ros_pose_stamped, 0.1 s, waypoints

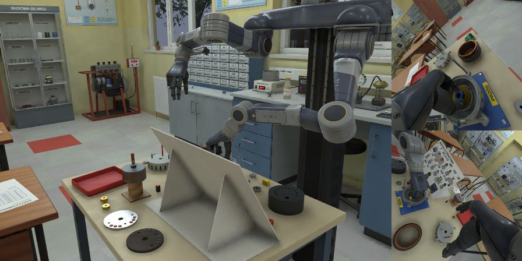R 381 -349 1130, -1 0 -100, 82 57 -1, 96, tips 15 -10 124, 24 102 125, 6 104 125, -10 40 67, -21 39 61. L 376 -104 904, 0 1 -100, -17 99 1, 10, tips 17 -30 124, 15 -65 125, 7 -45 63, -10 -43 56, -22 -42 51. Base. Camera 1115 777 1360, -56 -78 -28, -81 59 -3
right_pose: {position: {x: 0.3810, y: -0.3493, z: 1.1300}, orientation: {x: -0.462, y: -0.887, z: 0.003, w: 0.002}}
right_gripper: {position: 0.0960}
right_thumb: {thumb_x: 0.0151, thumb_y: -0.0105, thumb_z: 0.1235}
right_index: {index_x: 0.0240, index_y: 0.1023, index_z: 0.1251}
right_middle: {middle_x: 0.0061, middle_y: 0.1043, middle_z: 0.1254}
right_ring: {ring_x: -0.0098, ring_y: 0.0399, ring_z: 0.0675}
right_little: {little_x: -0.0212, little_y: 0.0388, little_z: 0.0605}
left_pose: {position: {x: 0.3759, y: -0.1039, z: 0.9040}, orientation: {x: 0.084, y: -0.996, z: -0.004, w: 0.000}}
left_gripper: {position: 0.0104}
left_thumb: {thumb_x: 0.0171, thumb_y: -0.0297, thumb_z: 0.1239}
left_index: {index_x: 0.0150, index_y: -0.0648, index_z: 0.1252}
left_middle: {middle_x: 0.0067, middle_y: -0.0454, middle_z: 0.0628}
left_ring: {ring_x: -0.0099, ring_y: -0.0427, ring_z: 0.0556}
left_little: {little_x: -0.0219, little_y: -0.0417, little_z: 0.0508}
base: {forward: 0.0000, left: 0.0000, turn_left: 0.000}

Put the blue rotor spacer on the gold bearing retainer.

right_pose: {position: {x: 0.3674, y: -0.3206, z: 1.0732}, orientation: {x: -0.488, y: -0.869, z: 0.064, w: 0.044}}
right_gripper: {position: 0.0576}
right_thumb: {thumb_x: 0.0151, thumb_y: 0.0118, thumb_z: 0.1243}
right_index: {index_x: 0.0239, index_y: 0.0790, index_z: 0.1254}
right_middle: {middle_x: 0.0061, middle_y: 0.0831, middle_z: 0.1253}
right_ring: {ring_x: -0.0096, ring_y: 0.0407, ring_z: 0.0665}
right_little: {little_x: -0.0207, little_y: 0.0384, little_z: 0.0603}
left_pose: {position: {x: 0.3771, y: -0.0988, z: 0.9358}, orientation: {x: 0.085, y: -0.996, z: 0.000, w: 0.000}}
left_gripper: {position: 0.0163}
left_thumb: {thumb_x: 0.0170, thumb_y: -0.0255, thumb_z: 0.1242}
left_index: {index_x: 0.0149, index_y: -0.0700, index_z: 0.1255}
left_middle: {middle_x: 0.0067, middle_y: -0.0445, middle_z: 0.0628}
left_ring: {ring_x: -0.0100, ring_y: -0.0425, ring_z: 0.0558}
left_little: {little_x: -0.0214, little_y: -0.0413, little_z: 0.0512}
base: {forward: 0.0004, left: -0.0005, turn_left: 0.000}
